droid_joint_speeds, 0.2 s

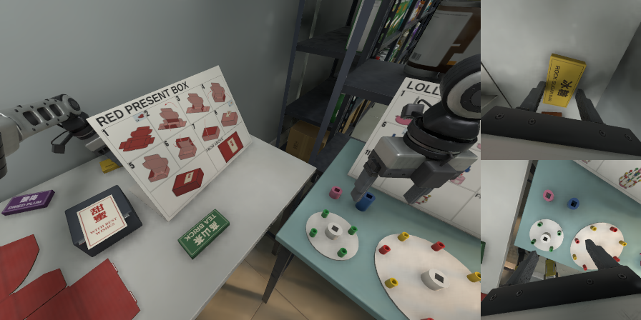R joints 86 68 -77 125 94 -99 58, 349 -261 172, 0 0 -100, 0 -100 0, 92. L joints 82 39 -111 24 126 -68 110, 583 458 24, 16 -18 -97, 74 67 0, 59. Torso joints 368. Base. Head 3 43. Camera 122 4 466, 73 4 -69, 5 -100 0

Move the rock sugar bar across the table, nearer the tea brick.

[0.00, -0.03, 0.00, -0.02, 0.00, -0.01, 0.01, 0.17, -0.14, -0.18, 0.08, -0.39, 0.07, -0.09, -0.18, 0.67, 0.000, 0.000, 0.000, 0.00, 0.00, 0.00]
